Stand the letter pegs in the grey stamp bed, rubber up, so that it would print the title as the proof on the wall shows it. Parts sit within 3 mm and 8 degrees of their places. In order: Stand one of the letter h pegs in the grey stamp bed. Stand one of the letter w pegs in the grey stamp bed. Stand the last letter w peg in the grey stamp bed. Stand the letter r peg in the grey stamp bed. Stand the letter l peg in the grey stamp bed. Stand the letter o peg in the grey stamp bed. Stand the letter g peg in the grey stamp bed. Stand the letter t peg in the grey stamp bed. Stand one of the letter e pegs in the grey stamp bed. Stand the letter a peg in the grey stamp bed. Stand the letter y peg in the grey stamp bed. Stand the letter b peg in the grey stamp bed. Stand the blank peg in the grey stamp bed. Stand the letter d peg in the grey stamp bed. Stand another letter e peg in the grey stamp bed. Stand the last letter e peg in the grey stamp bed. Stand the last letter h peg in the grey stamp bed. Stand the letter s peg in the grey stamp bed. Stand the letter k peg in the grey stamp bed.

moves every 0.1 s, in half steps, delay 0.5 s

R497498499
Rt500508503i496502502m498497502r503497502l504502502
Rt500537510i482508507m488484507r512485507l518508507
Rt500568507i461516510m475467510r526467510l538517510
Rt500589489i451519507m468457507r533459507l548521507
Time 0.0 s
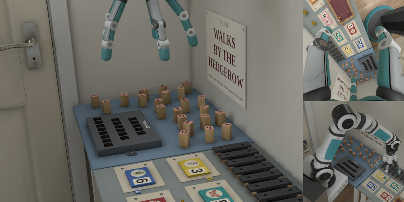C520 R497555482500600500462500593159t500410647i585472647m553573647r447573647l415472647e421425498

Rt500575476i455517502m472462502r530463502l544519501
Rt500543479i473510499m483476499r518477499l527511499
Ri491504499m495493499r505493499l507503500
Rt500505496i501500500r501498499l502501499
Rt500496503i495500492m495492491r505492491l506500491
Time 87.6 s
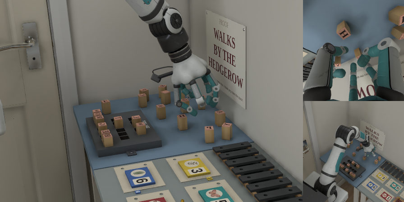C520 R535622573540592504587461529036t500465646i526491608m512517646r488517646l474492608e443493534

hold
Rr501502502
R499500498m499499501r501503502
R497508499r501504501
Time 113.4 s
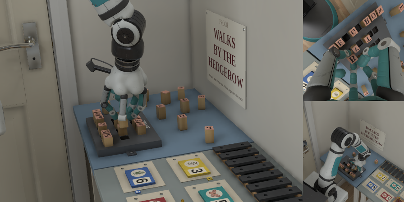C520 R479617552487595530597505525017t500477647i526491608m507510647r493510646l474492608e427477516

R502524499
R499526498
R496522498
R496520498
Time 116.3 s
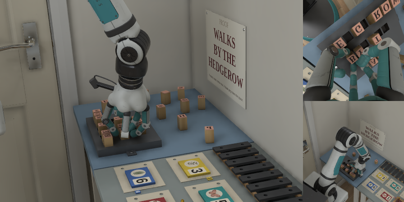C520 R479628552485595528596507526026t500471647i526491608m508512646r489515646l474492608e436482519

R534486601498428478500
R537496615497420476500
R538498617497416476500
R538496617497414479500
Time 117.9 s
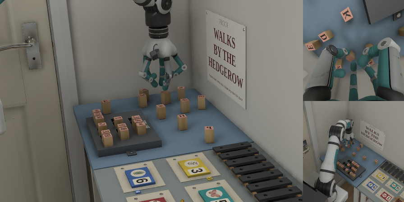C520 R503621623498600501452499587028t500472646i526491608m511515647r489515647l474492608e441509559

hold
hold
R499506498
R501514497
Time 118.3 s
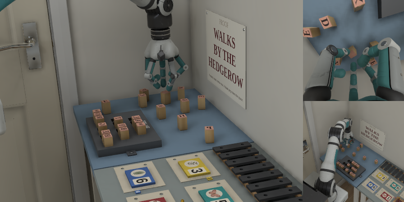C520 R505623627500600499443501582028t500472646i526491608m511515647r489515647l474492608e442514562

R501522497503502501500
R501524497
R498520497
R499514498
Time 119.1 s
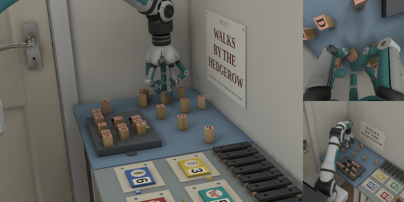C520 R505628627500600501444499583028t500472646i526491608m511515647r489515647l474492608e443516562

hold
Rm497496500
Rt500503500m498497499
Rt500504500m497496498r502496498
Rt500505500m496495498r502494497
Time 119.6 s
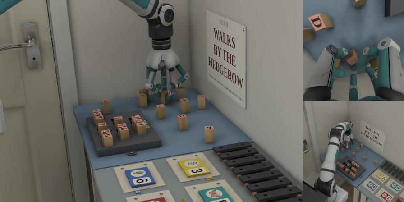C520 R505631627500600501444499583028t500472646i526491608m511515647r489515647l474492608e443518562

Rt500507499m496494497r503493496
Rt500508497m496493496r503492496
Rt500509495r504492496
Rt500509493m497493495r504492495
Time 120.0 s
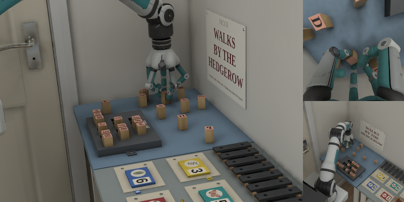C520 R505631627500600501444499583019t500476647i526491608m508511647r492512648l474492608e443518562

hold
hold
R498482497
R497464495500498500500
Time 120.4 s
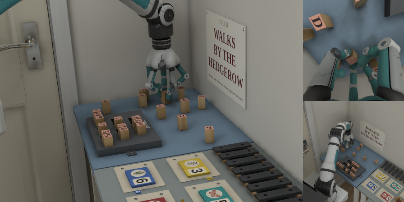C520 R505630627500600501444499583017t500476648i526491608m507510647r492510647l474492608e443518562

R490438483500490500500
R480422463500480500500
R464428431500464500500
R449446402498448501500
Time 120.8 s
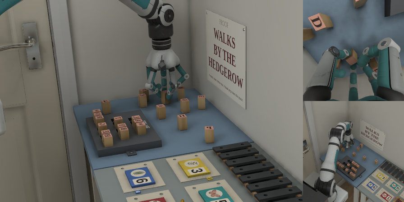C520 R505630627500600501444499583016t500476646i526491608m507509646r493509646l474492608e443518562

R440468387498438501500
R436488380500434500500
R434498376500432500500
R434498376498432501500
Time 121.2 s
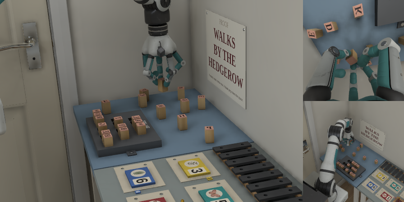C520 R502617622500600501435499576016t500476646i526491608m507509646r493509646l474492608e440508558

R435502378498432501500
R437506381498434501500
R450518404498446501500
R465528432497462499500
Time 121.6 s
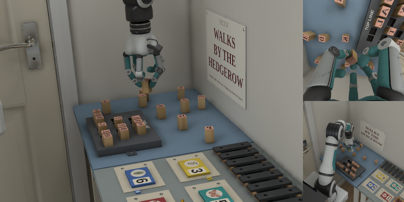C520 R489612597500600501407500538016t500476646i526491608m507509646r493509646l474492608e430488544

R480526463497480499500
R492514486498492501500
R498506497
hold
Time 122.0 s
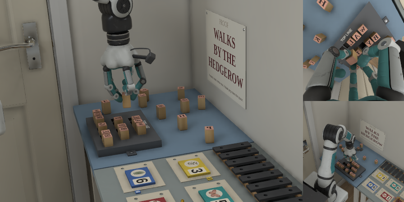C520 R475613571500600501401500489016t500476646i526491608m507509646r493509646l474492608e420477530

hold
hold
R501504497503500501500
R501512497504500500500
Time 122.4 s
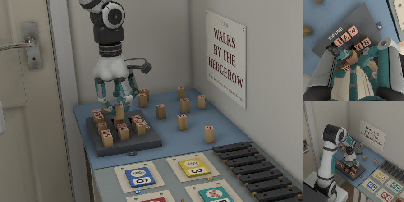C520 R472618565500600499403500475016t500476646i526491608m507509646r493509646l474492608e420475528

R499520498
R498524497502500499500
R498526497
R498524497
R499520498
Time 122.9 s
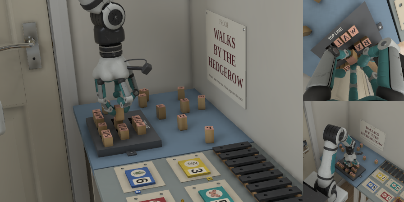C520 R472618565499600500403499475016t500476646i526491608m507509646r493509646l474492608e420476528

R499518498
R499514498
R499512498
R499506498
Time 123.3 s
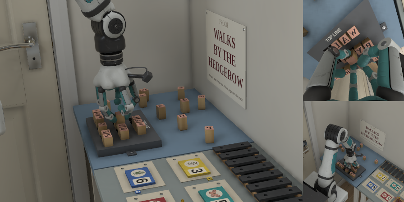C520 R472623565500600501403500475016t500476646i526491608m507509646r493509646l474492608e424478530

hold
hold
Rt500494500m504506500r496506500
Rt500491500
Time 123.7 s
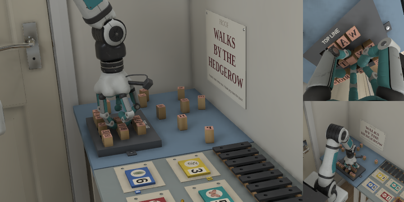C520 R472628565500600501403500475016t500476646i526491608m507509646r493509646l474492608e426480532

Rt500489499m505506500r495506500
Rt500495500m503504500r497504500
Rt500500501m501501500r499501500
Rt500505502m499499500r501499500
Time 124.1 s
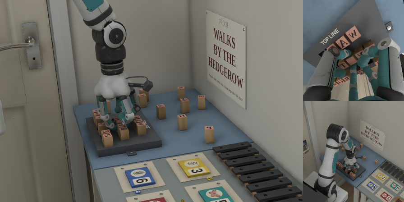C520 R472629565500600501403500475016t500476646i526491608m507509646r493509646l474492608e427481532

Rt500509501
Rt500508500
Rt500501500m500500501r500500501
Rt500496500
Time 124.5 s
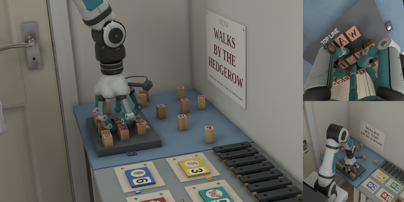C520 R472629565500600501403500475031t500468645i526491608m511515646r488515646l474492608e427480532

Rt500492500
Rt500496500
Rt500499500
R499488498t500501500
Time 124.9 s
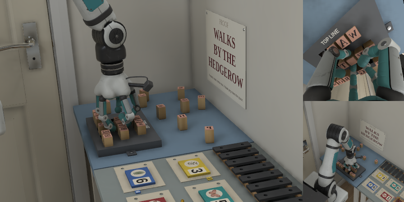C520 R472629565500600501403500475024t500476646i526491608m511515646r489514646l474492608e427481532

R499474498t500503500
R501462497t500501500
R505460501
R523474519
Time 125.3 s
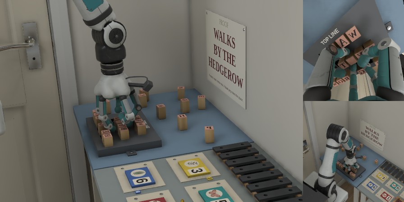C520 R472629565500600501403500475029t500470646i526491608m511515647r489515647l474492608e427480532

R547490540497500499500
R573498561495500499500
R591498576493500500500
R599498581493498500500
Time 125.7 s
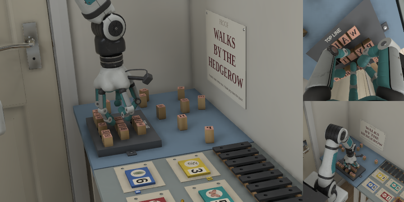C520 R472623565500600501403500475028t500472646i526491608m511515647r489515647l474492608e424478530

R598498584494498497500
R597498582495500496500
R593498580495500496500
R581502566495500496500
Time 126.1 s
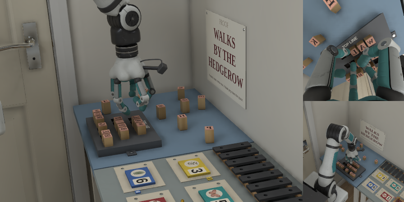C520 R485621576500600498403500475028t500472646i526491608m511515647r489515647l474492608e428482534

R564506553496500498500
R537506532
R515504510
R503500501
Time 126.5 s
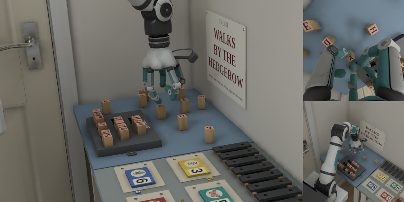C520 R506621594501600493403499475028t500472646i526491608m511515647r489515647l474492608e439496546

hold
R499498498
hold
hold
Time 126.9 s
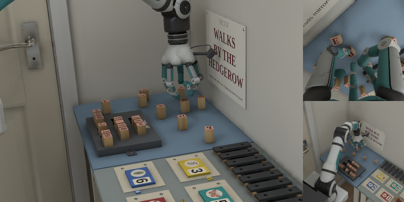C520 R518623604501599490403499475028t500472646i526491608m511515647r489515647l474492608e447511553

R501504497499500498500
R501514497499498498500
R499522498
R499524498
R498520497
R498516497
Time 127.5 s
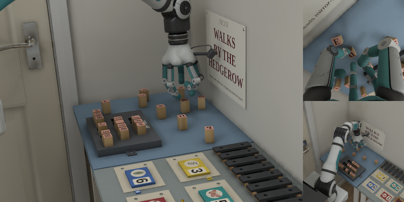C520 R518623604502599490403500475028t500472646i526491608m511515647r489515647l474492608e447512553

hold
R499500498
hold
hold
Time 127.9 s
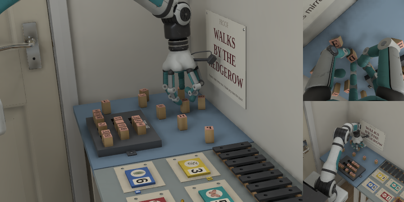C520 R518629604503599490404500474028t500472646i526491608m511515647r489515647l474492608e448514554

Rt500506500m496495500r504495500
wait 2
Rm498497499r503497499
Rt500504499m497495499r503496498
Rt500505499m497494498r504494497
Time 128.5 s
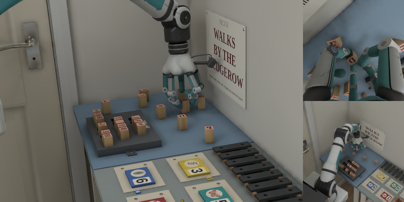C520 R518630604503599490404500474028t500472646i526491608m511515647r489515647l474492608e448515555

Rt500507498m497493497r504494497
Rt500508497m497493496r504493496
Rt500510496m497493495
Rt500511494m497494495
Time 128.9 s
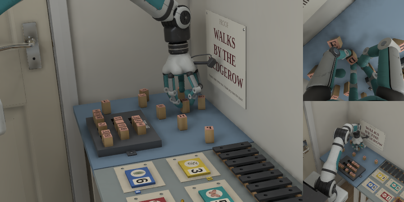C520 R518630604503599490404500474019t500476647i526491608m508511647r492511647l474492608e448515555

hold
hold
R499486498
R498470497
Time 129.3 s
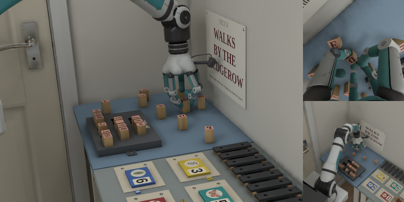C520 R518630604503599490404500474017t500476648i526491608m507510647r493510647l474492608e448515555

R491446489
R478430478
R452428458
R427438436
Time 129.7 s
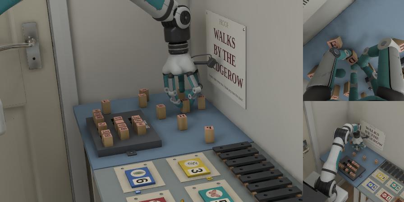C520 R518630604503599490404500474017t500477647i526491608m508510647r494511647l474492608e448515555

R412460422
R406484416
R405498417498502501500
R405500417
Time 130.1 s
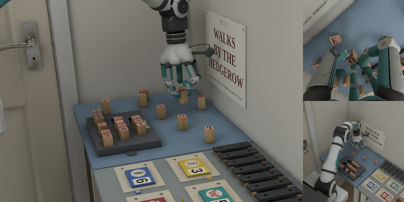C520 R516620602503599490404500474017t500477647i526491608m508510646r494511647l474492608e445507552

R404498415
R404498415
R406504419
R413512423
